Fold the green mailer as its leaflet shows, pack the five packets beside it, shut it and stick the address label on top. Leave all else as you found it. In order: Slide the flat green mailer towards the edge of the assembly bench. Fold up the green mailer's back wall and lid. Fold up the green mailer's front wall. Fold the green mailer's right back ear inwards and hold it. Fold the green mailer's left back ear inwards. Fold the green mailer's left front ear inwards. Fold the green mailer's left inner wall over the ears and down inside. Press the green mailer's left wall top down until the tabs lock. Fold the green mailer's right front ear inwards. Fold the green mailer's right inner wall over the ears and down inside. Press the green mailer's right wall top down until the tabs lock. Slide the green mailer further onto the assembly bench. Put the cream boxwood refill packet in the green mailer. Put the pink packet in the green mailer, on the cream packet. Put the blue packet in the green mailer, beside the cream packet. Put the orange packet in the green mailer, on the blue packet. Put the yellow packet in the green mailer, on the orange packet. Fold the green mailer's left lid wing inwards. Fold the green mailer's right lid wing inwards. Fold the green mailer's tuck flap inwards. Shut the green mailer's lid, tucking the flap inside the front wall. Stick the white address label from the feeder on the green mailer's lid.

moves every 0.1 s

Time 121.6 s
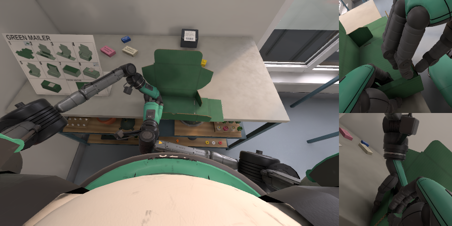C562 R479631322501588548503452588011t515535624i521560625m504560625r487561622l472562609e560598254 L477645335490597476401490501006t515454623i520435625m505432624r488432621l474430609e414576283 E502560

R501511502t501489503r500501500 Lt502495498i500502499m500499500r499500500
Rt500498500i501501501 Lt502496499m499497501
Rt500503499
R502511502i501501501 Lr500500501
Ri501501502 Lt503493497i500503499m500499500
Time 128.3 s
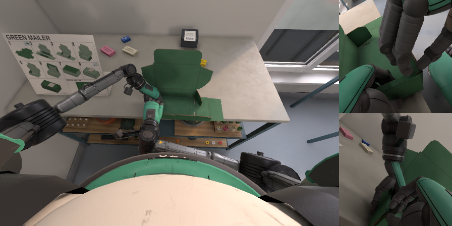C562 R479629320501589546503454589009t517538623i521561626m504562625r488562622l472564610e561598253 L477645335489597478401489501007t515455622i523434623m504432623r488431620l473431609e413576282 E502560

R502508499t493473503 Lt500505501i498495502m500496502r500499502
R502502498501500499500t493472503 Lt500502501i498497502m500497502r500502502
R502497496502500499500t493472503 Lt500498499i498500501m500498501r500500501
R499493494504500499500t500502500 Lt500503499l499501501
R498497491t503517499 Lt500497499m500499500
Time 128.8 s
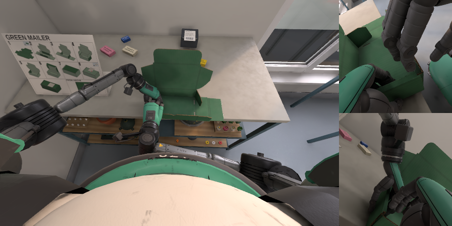C563 R480628318503587549502451587031t511516626i521561626m504562625r488562622l472564610e561598252 L477645335489597477401489501011t515458622i520432625m504432624r488433621l473431609e413576282 E502560

R498504492502500500500t504519498 Lt500499500
R499508497t503512498 Lt500502500i500501500m500500501l500501500
R501507503 Lt501492497i500503499m500501500
R501504508 Lt501495498i500502499
R501502510e500498507 Lt501496499
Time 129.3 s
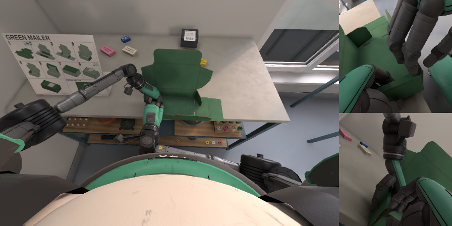C563 R480631319503587550503450587015t515531624i521561626m504562625r488562622l472564610e561599251 L477645335489597477401489501008t516456622i520434624m504432624r488432620l472432609e413576282 E502560

R501503510 Lt501494499
R501505506
R501507503
R500510501i500499500r500498500l500498500 Lt500497499r500499501
R501512501t500505499i500497499m500499500r500494500l500494500 Lt500500499i500499501m500499501r500499501
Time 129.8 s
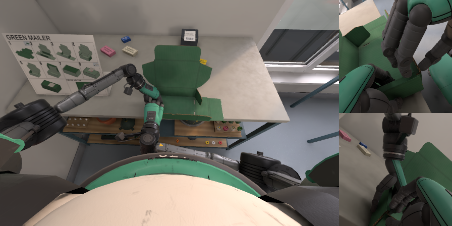C562 R480631321502586551503449586016t515531624i521562625m504562625r488561622l472563610e561598253 L477645335489597478401489501008t515456623i520434624m504432624r488432621l472432610e413576283 E502560

R501513502t501506499i500495499 Lt500501501i500498501
R501514502i500495499 L500504499t500502501r500498501
R501514502 Lt500502501i500498500m500498501
Lr500498501
Rt500504499 Lt500510500
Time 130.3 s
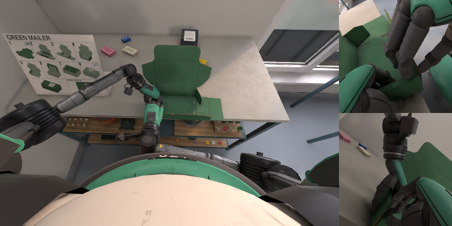C562 R479632321501585552503448585013t515534624i521563626m504561625r488556622l472558610e561598253 L477645335489597478401489501012t515459623i520431625m504432624r488432621l472432609e413576283 E502560

Rt500502499i500495499 Lt500512501i501505501m500505501r500504501l500502500
Rt500501500i500496499 Lt500510501r500505501
Rt500499500 Li500505500m499506501r500505501
L498504500t500504500i500500499m499501500r500502501l500498500
R501508501498500499500i500497500m500501500r500501500l500502500 L499502500r500500501
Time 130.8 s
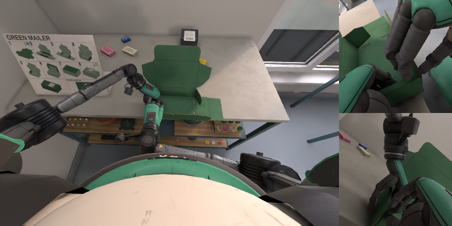C562 R479632321501585552503448585015t515533624i521563625m504561625r488556622l472558610e561598253 L478645335489597478401489501020t515471624i521436625m504436626r488436622l472433609e413576283 E502560

R502502498499500499500t500497500i500499500m500503500r500506500l500506500 L501499500i500498500m500499500
R501494496t500494501i500503500m500506500r500509500l501508500 L502497500t500503500i500497500m500497500r500497500l500497500
R503486494498499499500t500496500i500500499m500503500l500507500 L503494499500500500500r500496500
R515481493491492498500t500492500i500507499m500507500r500510500l500509500e526494504 L504482499i500498500m500497500
R529481492484485497500t500489500i500511500m500511500r500511500l500511500e547487507 L503470500502500499500
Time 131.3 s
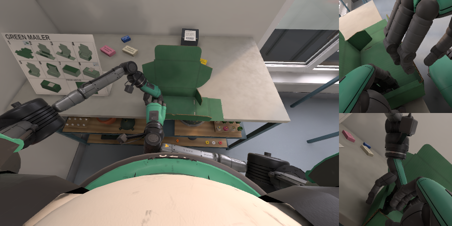C563 R482627318501588548498452588024t515528624i521566625m504566625r488566622l472568610e566598252 L479641334489597477401489501026t515474624i521432625m504433626r488432622l473430609e413575282 E502560

R537481493481480497500t500486500i500515500m500514500r500512500l500514500e556481508 L502460502508500497500
R538482493480479497500t500499500i500501500m500501500r500501500l500502500e556476509 L504458502514500494500t500497500i500501500m500504500r500504499l500503500
R540483495482479495500t500498500i500502500m500502500r500503500l500503499e555469510 L515465504515499494500t500495500i500504500m500506500r500506499l500505500
R544485498485479493500t500494500i500505500m500505500r500507500l500506499e554462509 L529477505512498496500l500505500
R552489503490478492500t500486500i500514500m500514500r500514500l500514499e555455504 L543494507507497500500i500504500
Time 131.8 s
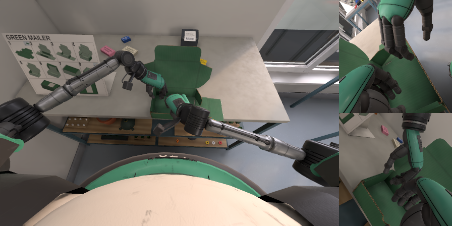C562 R505619314498599515459485590049t515515624i521579625m504579625r487579622l472582609e595584256 L488623337497600498400497498018t515470624i521436625m504438626r488437621l473434610e406572280 E502560

R558494507493478491500t500483500i500517500m500517500r500517500l500515498 L547512507503496502500t501498499i500501500
R561496509495478490500t500485500i500514500m500515500r500515500l500512497 L535533504500497502500t501491498i500503499m501502499
R560495509495479490500t500501500i500499500m500499500r500499500l500499501 L517547501500498501500t500499500i499500500m500500499
R559494508495480489500t501500500i500499500m500499500r500500499l500501500 L504546499t500495499i500503499m500502499
R558494508494482488500t500496500i500504500m500504500r500504499l500503499 L500534498t501492497i500505499m500502499
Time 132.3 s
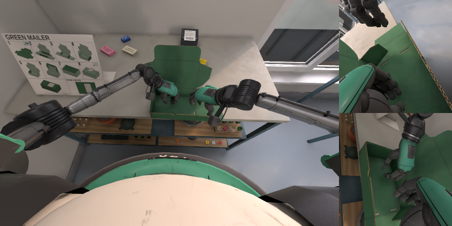C563 R536616317512599508427504568071t515504625i521590625m504590625r487591622l472593608e618558252 L500641338494600499400494494011t515464623i521438624m504439625r488438621l473435609e418578283 E502560

R559493509492487487500t500487500i500510501m500513500r500514500l500510496 L499519499t500503501i500500501m500499501
R559493510490492486500t500486499i500514499m500515500r500511500l500511495
R559493509490494484500r500507500 L500501500i500497501
R557493508490495484500t500496499r500505500 Lm500499500
R546493506491496487500
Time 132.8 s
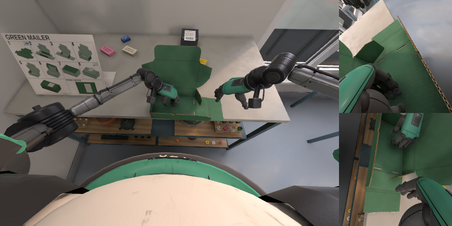C563 R567612320537593495423533554096t515488623i521604625m504606626r487606622l472604602e623546249 L500644338494600499400494494015t515468624i521438625m504438625r488438621l473435609e419579282 E502560

R533495505494497491500
R518498502497498494500 L500500500
R507499501
L500500500
hold
hold
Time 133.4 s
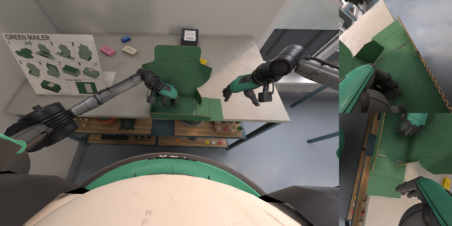C563 R574611321543590492424541551096t515488623i521604625m504606626r487607622l472604602e623545249 L500644338494600499400494494015t515468624i521438625m504438625r488438621l473435609e420579282 E502560

hold
R500500499 L500499499
L500499498
hold
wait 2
L499501500
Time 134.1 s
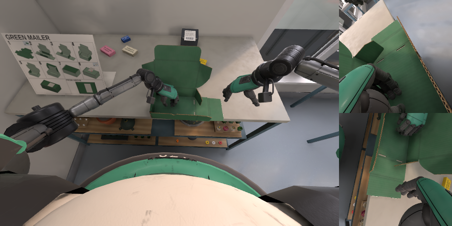C563 R574611321543590492424541551096t515488623i521604625m504606626r487607622l472604602e623545249 L500644337494600499400494494015t515468624i521438625m504438625r488438621l473435609e419579282 E502560

L499508501
L499513502
L500511499
L498510496501500500500
L497512493m500498501
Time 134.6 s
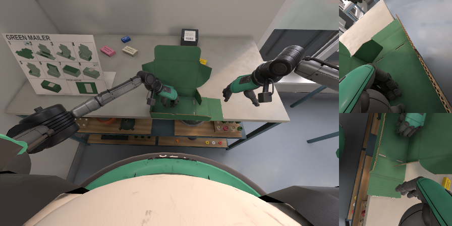C562 R574611321543590492424541551096t515488623i521604625m504606626r487607622l472604602e623545250 L500646338496600500400496493013t515468624i521441624m504440624r488438621l473435609e420580282 E502560

L497513489i500496502
L497514486499501502500i501495502m500497501
L497515486
L496516489i501493503m500497502
Lt503501500m500497502
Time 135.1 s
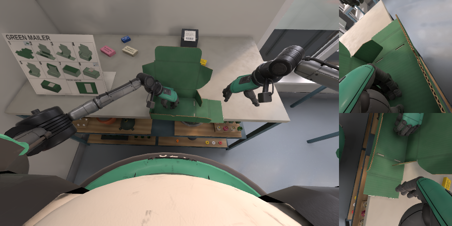C562 R574611321543590492424541551096t515488623i521604625m504606626r487607622l472604602e623545250 L500646336496600501400496494013t513468624i520442624m504439624r488438621l473435609e418581280 E502560

L496516493i501491503m500497502
Lt503501500i502490503m500496502
Li502489503
Li502488503
Rt502500500i500503499 Lt501500501i502487504m500495503
Rt524515503i501506498m500505499r500501499 Li502487504
Rt552545494i503522488m500515497r499510496l498502499 Li502486504m500495503
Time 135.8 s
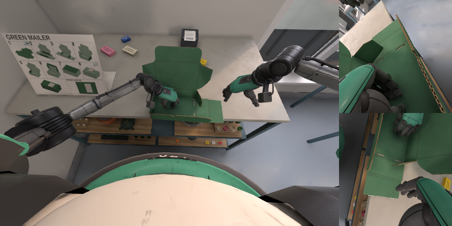C562 R574611321543590492424541551096t520490624i521607624m504607625r487607622l472604602e623545250 L500646336497600501400497493013t516468625i521442625m504439625r488438621l473435609e418581280 E502560

Rt558574475i504529482m500529491r498520490l495508494 Li502485503
Rt531589456i504529479m501538481r497525486l491514488 Li503484503m500495502
Rt492577456i503520483m501526484r496523484l491514487 Lt500501500
Ri502509491r497515488 Li503483503
Rt482519489i501504495m500508493r498510492l497505494 Lt500502500m499495503
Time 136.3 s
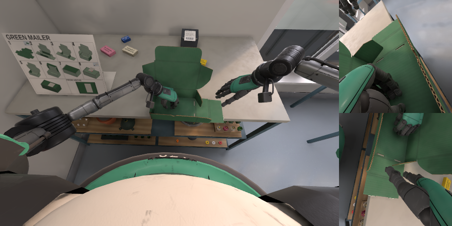C562 R574611321543590492424541551030t565598577i526639602m505647607r483638604l462620589e623545250 L500646336497600501400497493014t516467625i521440625m504438625r488438621l473435609e418581280 E502560

Rt491505499i500501499m500505496r499505496l498503496
R498504502t496502500i500502498m500504496r500504496 Li502483504
R493514507499500500500i501505494l499501499 Lt499502500
R488527512499500499500m500499500 Li501483504
R484540515499500499500t499501499m500499500 Lt499500500i501482503
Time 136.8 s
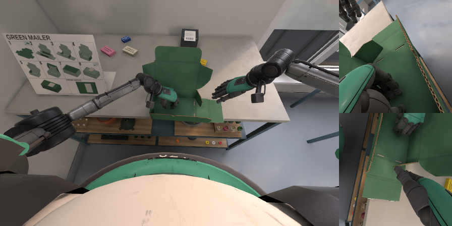C562 R571616323544590491425542551027t556603575i527641600m505650606r483645598l460623585e621549253 L500646336497600501400497494016t515470625i521440625m504438625r488438621l473435609e418581280 E502560

R484546513499499499500m500503495e484523519 Lt500499500
R490542507t501500499i500500499
R493530500501501500500 L498516494i501481503m501495502
R486517493501504501500i500500499
R477507489501507503500t499500500i500504495
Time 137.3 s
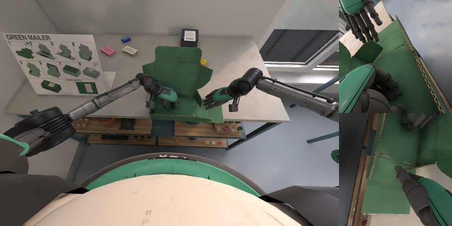C562 R564634325544589490426542552026t556604574i526638603m505650606r483645597l460623585e615558259 L500646335497600501400497494015t515469624i521439625m504438625r488438621l473435609e418581280 E502560

R473504488501508504500t499500500 Li501480503
R472503489501510503500m500499500
R470501493499513503500m500503497
R469499497496517503500 Li502480503
R470498500494519503500m500505494 Lm500496502
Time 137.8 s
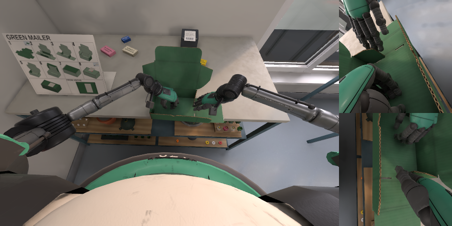C562 R549635320535591480437539567027t555604574i526640601m504650606r483645597l460623585e611564261 L500646335497600501400497494016t515469624i521439625m504437625r488438621l473435609e418581280 E502560

R470498502494520503500m500504495
R470498507494522503500m501504495 Li502479503m500497502
R471497511494523502500m501504494
R472497514494524501500m501504493
R475497513495521501500m500504493e477508517
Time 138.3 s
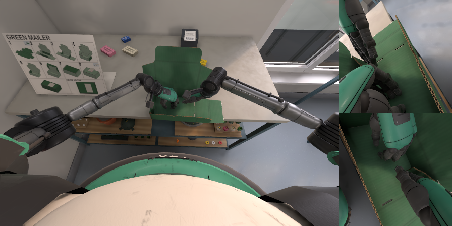C562 R533633322519589459466545582027t555604574i526640601m505651605r483645597l460623585e599572270 L500646335497600501400497494016t515469624i521439625m504437625r488438621l473435609e418581280 E502560

R486499508497512501500m500504492e487503510
R499499500500502501500m500505491e501499501 Li502478503
R512495490502494501500m500505491
R524490480503489501500m500503493 Lm499498502
R534485472503484502500
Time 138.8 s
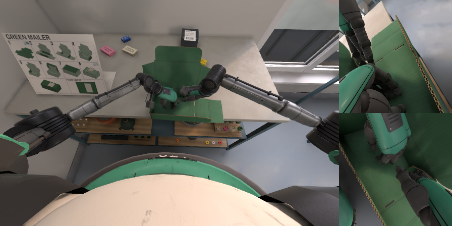C562 R534630319516589458467545583030t555604574i526640601m505657595r483645597l460623585e602570268 L500646335497600501400497494016t515469624i521439625m504437625r488438621l473435609e418581280 E502560

R541480468503481502500m499500499
R543474471503479503500m499498505 Li502477503
R543471473502479503500m500497506
R542475470501479502500m500497506 Li503477503
R540483464500481501500m500498504
